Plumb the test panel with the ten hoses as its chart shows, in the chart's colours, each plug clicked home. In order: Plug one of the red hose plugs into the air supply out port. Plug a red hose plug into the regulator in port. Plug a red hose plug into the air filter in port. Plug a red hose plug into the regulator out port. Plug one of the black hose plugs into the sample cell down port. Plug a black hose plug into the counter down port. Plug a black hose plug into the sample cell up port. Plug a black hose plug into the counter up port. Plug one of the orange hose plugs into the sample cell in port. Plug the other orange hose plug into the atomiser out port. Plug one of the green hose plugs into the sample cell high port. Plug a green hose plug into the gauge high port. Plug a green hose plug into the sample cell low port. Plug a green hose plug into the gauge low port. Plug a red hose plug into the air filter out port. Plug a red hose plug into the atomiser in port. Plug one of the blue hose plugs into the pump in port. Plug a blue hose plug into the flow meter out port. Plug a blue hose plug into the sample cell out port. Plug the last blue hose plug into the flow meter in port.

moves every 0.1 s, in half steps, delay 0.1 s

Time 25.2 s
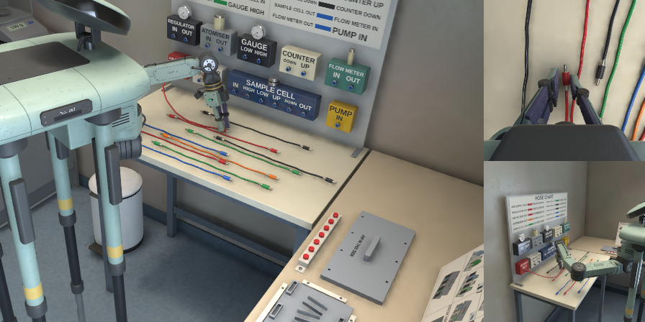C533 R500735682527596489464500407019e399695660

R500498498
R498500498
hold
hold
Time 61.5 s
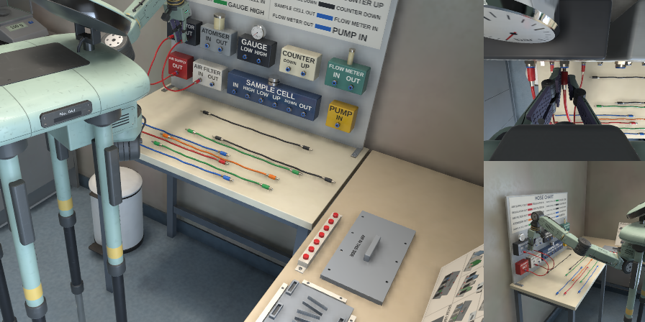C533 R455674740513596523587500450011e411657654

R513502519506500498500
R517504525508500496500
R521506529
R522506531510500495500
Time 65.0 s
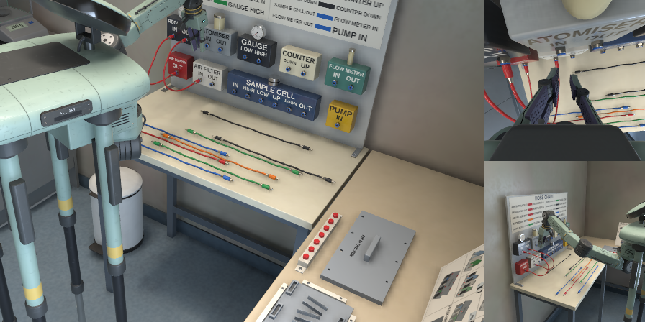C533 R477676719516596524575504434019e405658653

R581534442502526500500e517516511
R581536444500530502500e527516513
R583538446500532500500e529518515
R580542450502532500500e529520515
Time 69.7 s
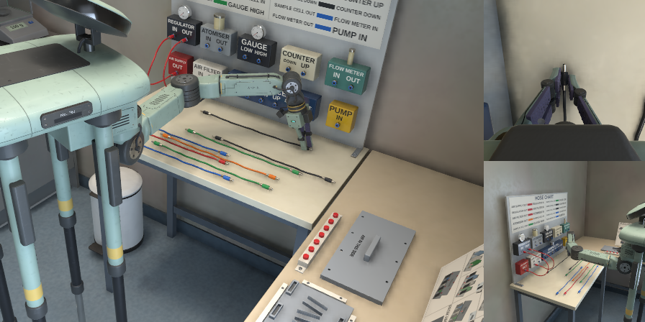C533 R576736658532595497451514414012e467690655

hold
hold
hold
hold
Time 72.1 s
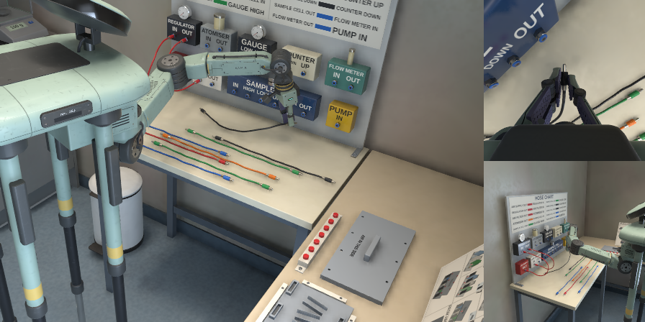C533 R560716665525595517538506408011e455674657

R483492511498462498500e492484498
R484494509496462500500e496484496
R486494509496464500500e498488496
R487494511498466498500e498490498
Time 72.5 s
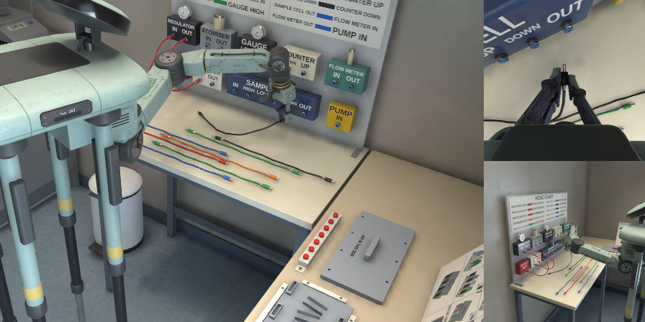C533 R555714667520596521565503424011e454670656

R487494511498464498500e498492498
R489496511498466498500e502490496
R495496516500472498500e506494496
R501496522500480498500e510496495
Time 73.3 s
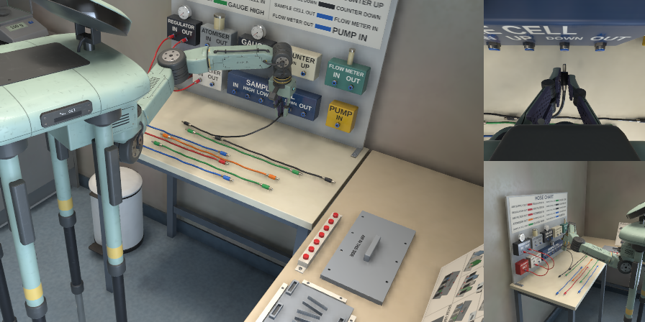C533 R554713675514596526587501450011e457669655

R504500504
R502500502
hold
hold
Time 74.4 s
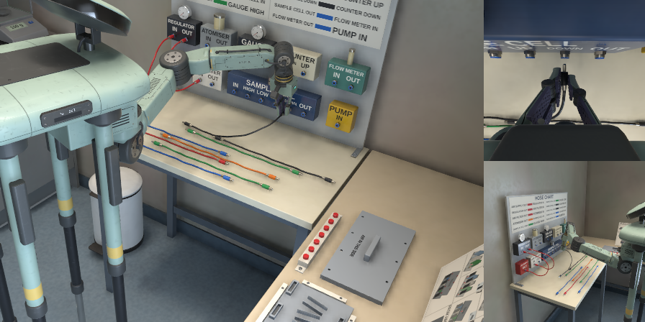C533 R555713677514596525587500450011e458669654

R508500510
R509500512500500498500
R507500516
R509500518502500498500
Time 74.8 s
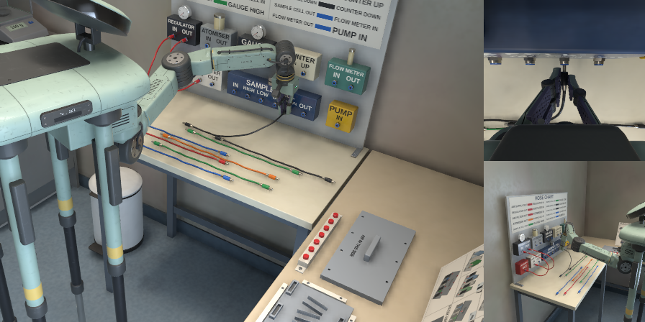C533 R557713680514596524587499450011e460671654

R511500523
R512502529506500496500
R512502531508500496500
R514502533510498494500
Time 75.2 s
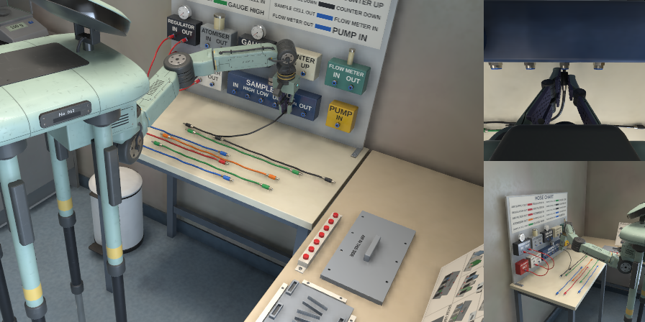C533 R558713681514596523586500450011e462671653

R514502531510498494500
R509502528
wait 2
R507502520506498496500
R503500512504498496500
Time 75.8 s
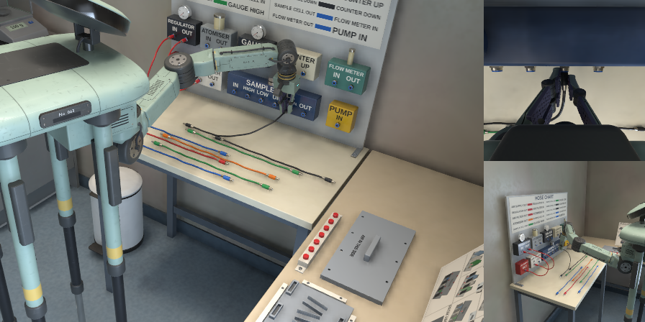C533 R558713682514596524586500450011e462671653

R500500502502500498500
R498498496500500500500e496492500
R498498494e498494500
Re498496500
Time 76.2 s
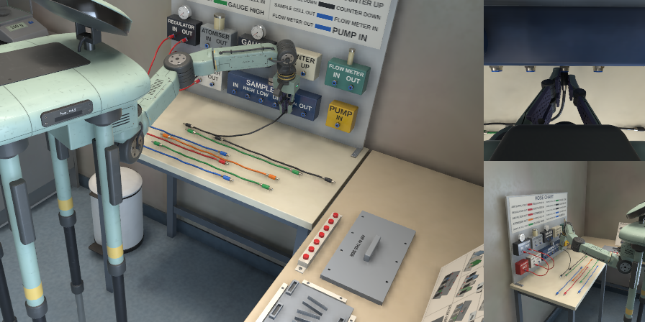C533 R558713682514596525587500450011e461671654

hold
hold
R498498496498500500510
R498498498498500500508
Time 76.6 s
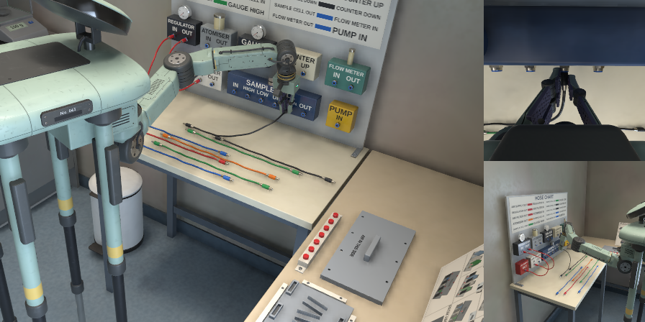C533 R558713682515596525587500450011e461670654

hold
R500500500
hold
hold
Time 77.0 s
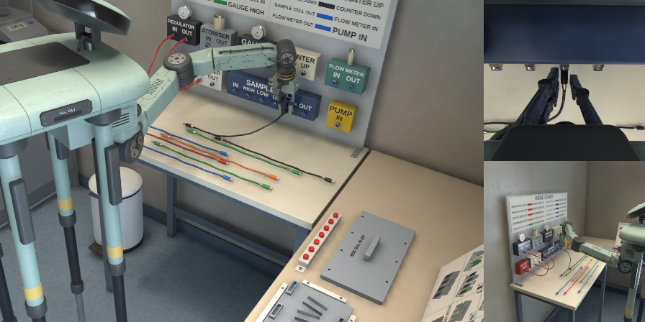C533 R558713681515596524587499450020e461671654

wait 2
R498496498
R496490494
R492482490500498500500
R485478489500494500500
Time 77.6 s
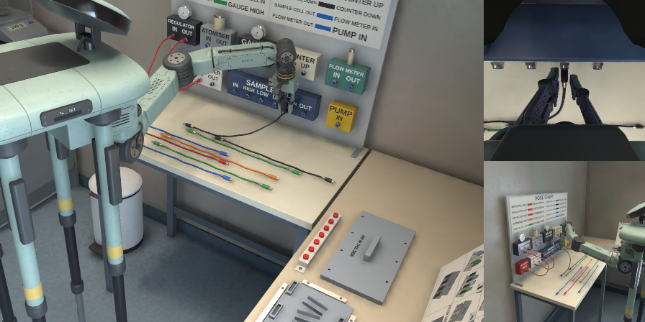C533 R557711681515596524587499450020e461670654

R473480489500486500500
R462484492500480500500
R452490494500472500500e464480506
R444498499500466502500
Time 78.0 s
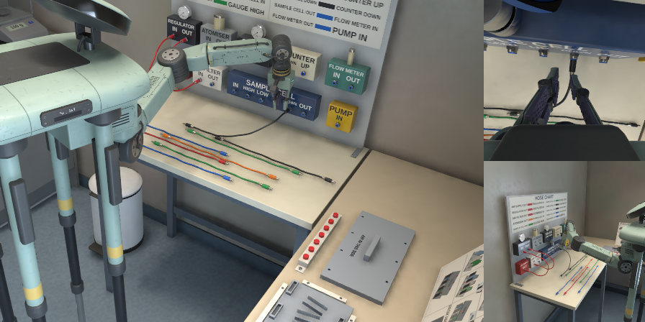C533 R551707678512596526592499461020e456667654

R440504501500462502500
R440504501500462500500
R438504501500462500500
R438506501500462502500e462488504
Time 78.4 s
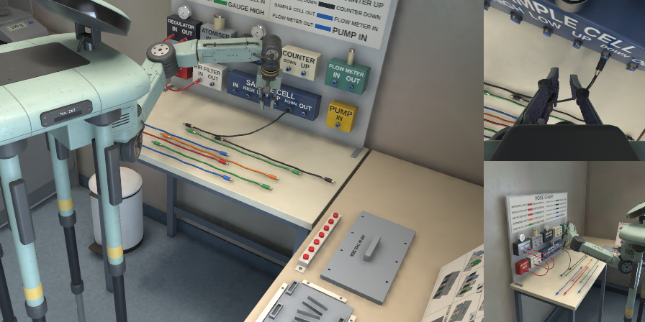C533 R538708678504596529599499488020e447664656

R436510501498462502500e460486502
R430512504498462500500
R428514506500462500500
R428518506500462502500
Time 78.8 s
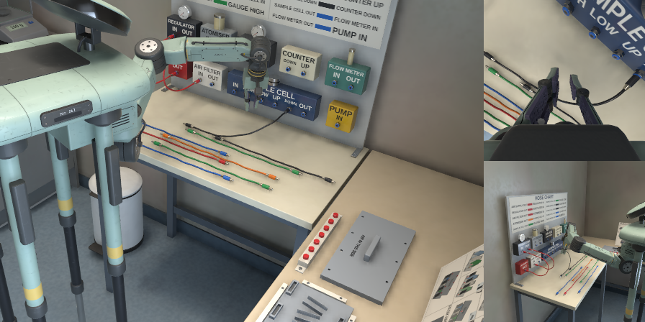C533 R523710679496596529599499517020e437662657

R426520506498462502500
R424520508498462500500
R420518508500462500500e442498499
R420518506500462500500e442494495
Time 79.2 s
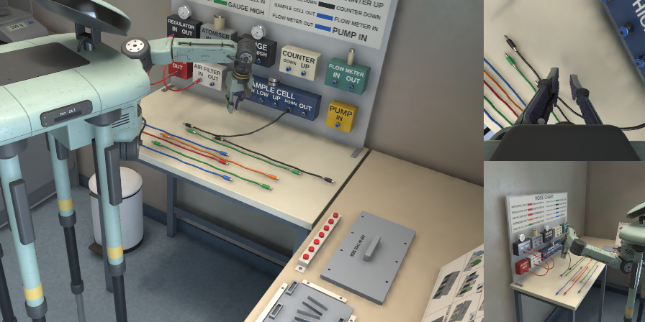C533 R507714680488596526590499544020e426663658

R420520506500462502500e444496493
R416524508498462502500e442502493
R416524508498462500500e437504491
R412524508500462500500
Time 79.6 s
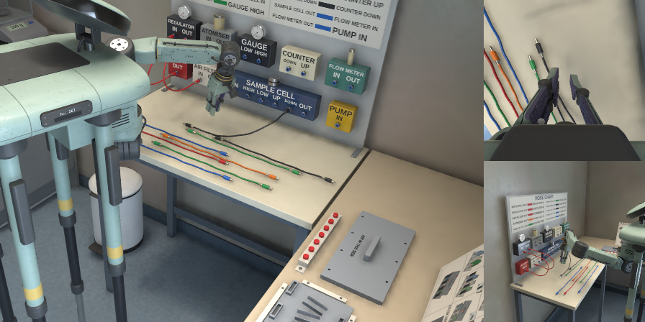C533 R489719682481596521573499568020e413662657

R422520506500468502500
R434518505500472502500
R452512504500478502500
R472506503500486500500
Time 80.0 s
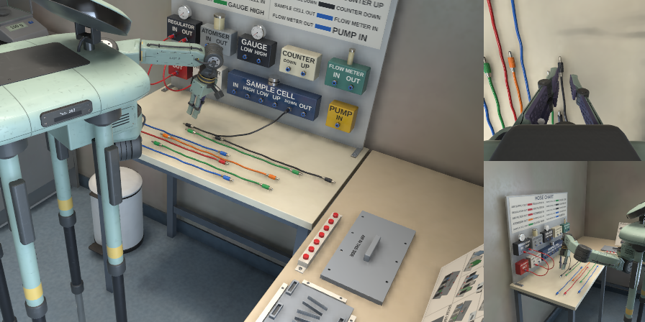C533 R473723683476596517555499583020e400664654

R488504501
hold
hold
hold
hold
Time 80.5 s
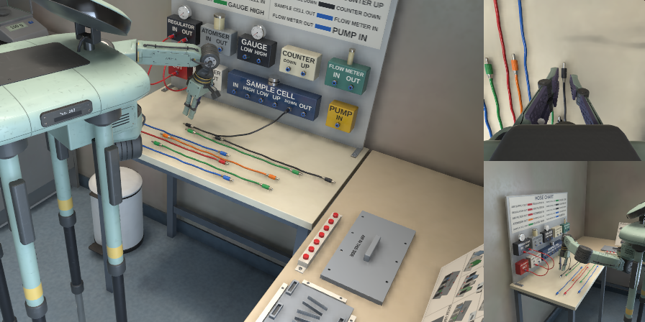C533 R470724683476596516552499586020e397664653

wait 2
R498508502
R498518502
R496530502498500502500e500510504
R496536502e500510504
R496534502
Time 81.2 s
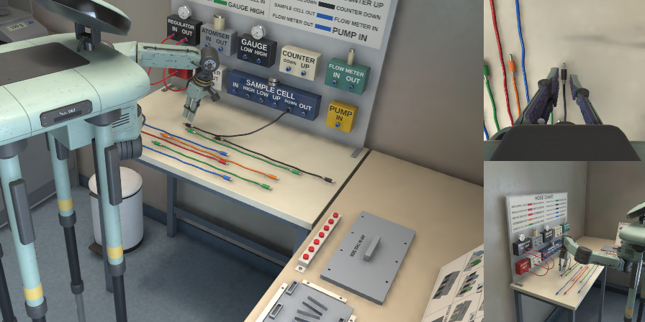C533 R470728684475596515552500586020e397666654

R498528502
R498522502
R500518500
R500514500
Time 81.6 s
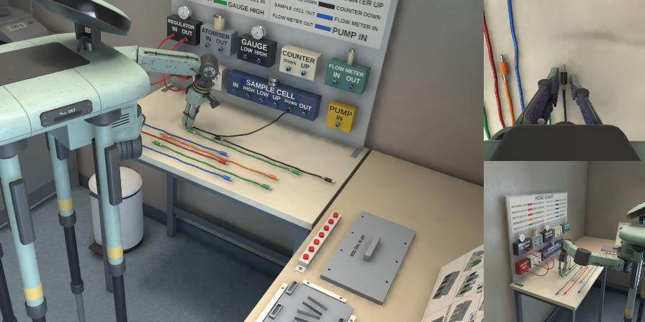C533 R469735684475596515552500586020e397669655

R500508500
R500504500
R500502500500500500480
hold
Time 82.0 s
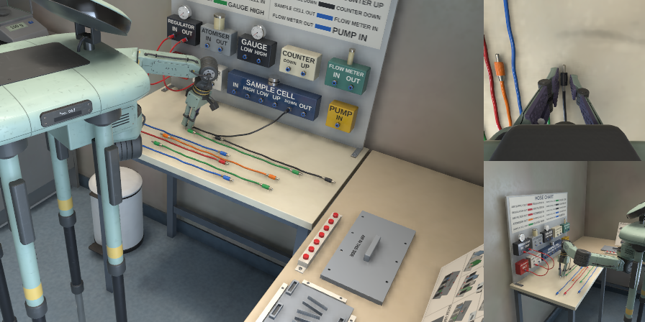C533 R469736684475596515552500586020e397670655

R502504500
hold
hold
hold
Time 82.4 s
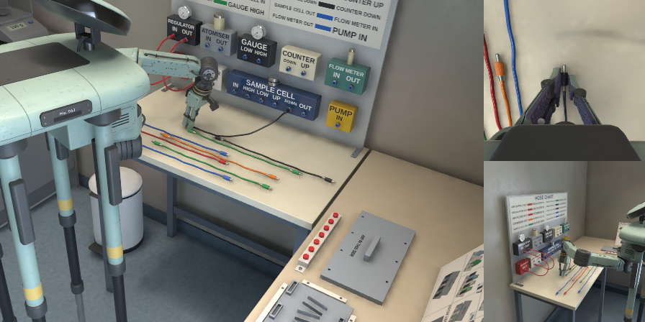C533 R469736684475596515552501586012e397670655

hold
hold
hold
hold
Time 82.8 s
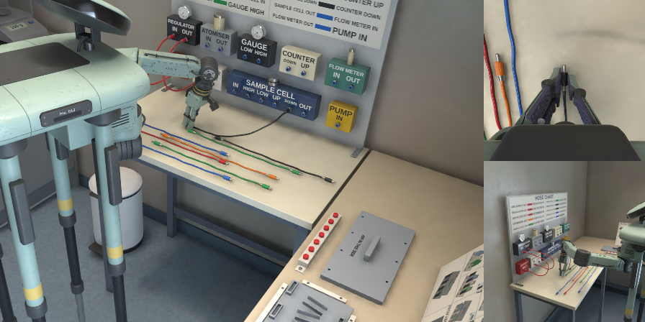C533 R469736684474596515552501586011e397670655

R500496500
R502486500
R504470500500502500500
R508458500500506500500
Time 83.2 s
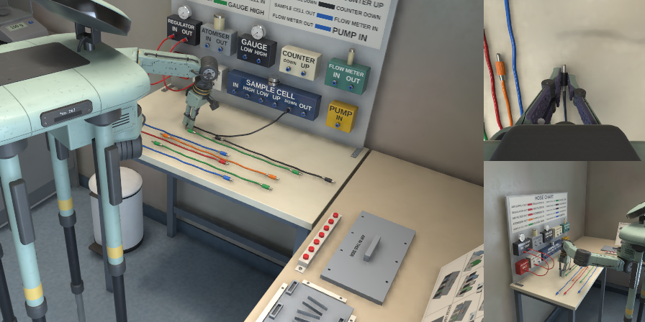C533 R469734684475596515552500586011e397669655

R522450497500512500500e514474495
R534450494500520500500e524470497
R548450492500528500500
R556454491500534500500
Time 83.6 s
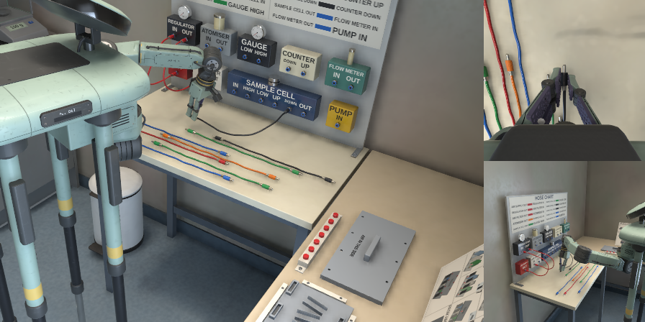C533 R474725683476596517559500580011e400664654

R560456491500536500500
R560454491500536500500
R560454491500536500500
R562454489500536500500
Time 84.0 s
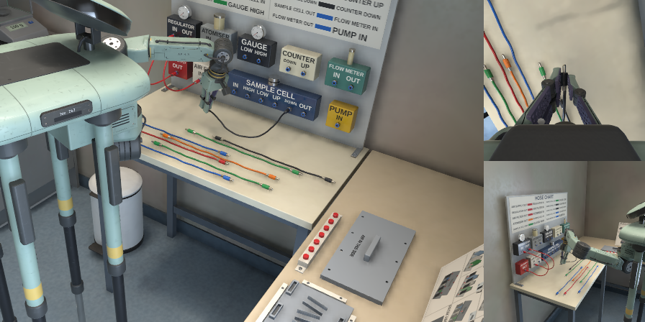C533 R488713681482596523580501559011e411661656

R560456489500536500500e540482498
R562454491500536500500e540482498
R562456489500536498500e542486498
R564456489500536498500
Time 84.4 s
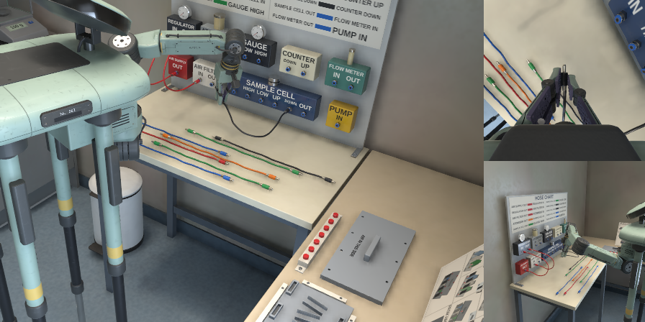C533 R501703679489596527593501536011e420657655

R568454489502536500500
R568454489502534500500
R569454486500536498500
R570456488500536498500
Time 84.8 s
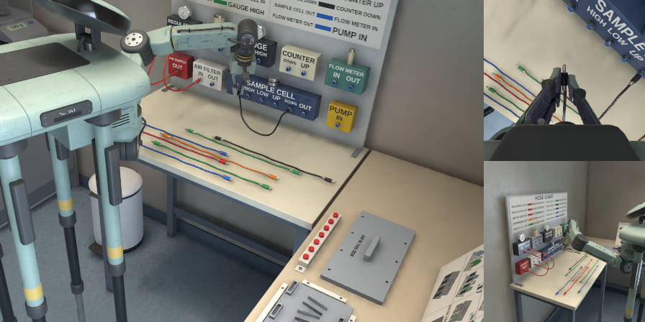C533 R514694677495596529599501512011e429656655

R568456489500536500500e553486487
R569454486500536500500e553484483
R568454489502536498500
R564458493502536498500
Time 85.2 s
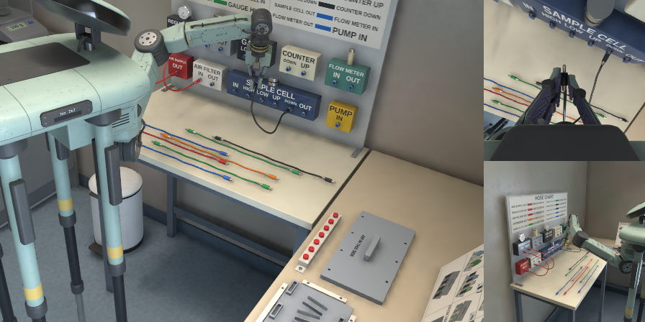C533 R529684674503596528599501485011e441653652

R558464497500536498500
R554468499500534500500
R546476508502528500500
R537484516502520498500
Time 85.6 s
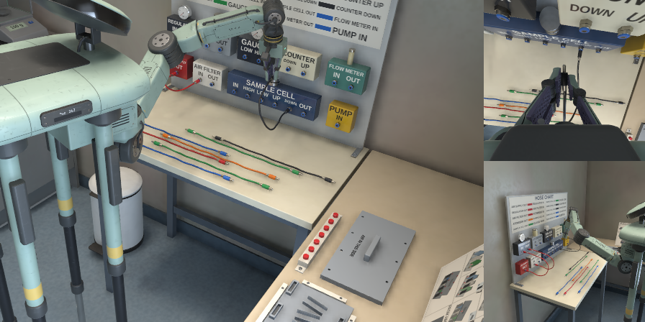C533 R542676673511596526591500459011e453652649

R529492523500512498500
R521496525
R513498519
R507500512
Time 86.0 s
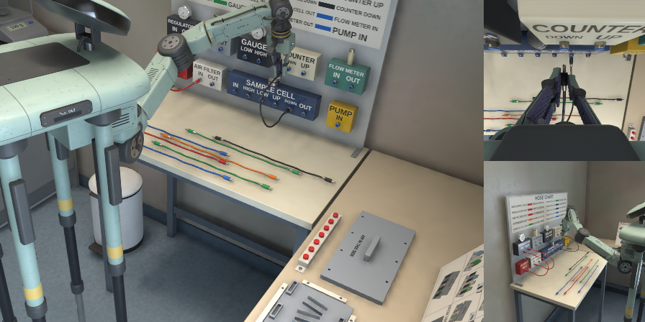C533 R549674677514596525587500450011e460653646

R502500506
hold
hold
hold
